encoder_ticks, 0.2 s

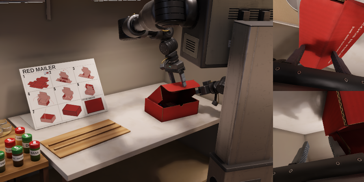R joints 11 27 -48 90 10 -23 32, 571 -162 102, 83 33 -45, -37 93 0, 56. L joints 70 10 -89 80 -68 -7 83, 496 -12 186, -8 -33 -94, 95 27 -18, 75. Torso joints 927. Base. Camera -1028 741 741, 89 -30 -34, -31 -95 5
2179,2356,1505,3075,2158,1787,2410,56,2846,2158,1038,2961,1272,1969,2995,75,927,0,0,2048

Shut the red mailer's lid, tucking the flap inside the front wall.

2191,2340,1501,3027,2141,1805,2415,56,2844,2161,1032,2973,1278,1950,2993,75,927,0,0,2048
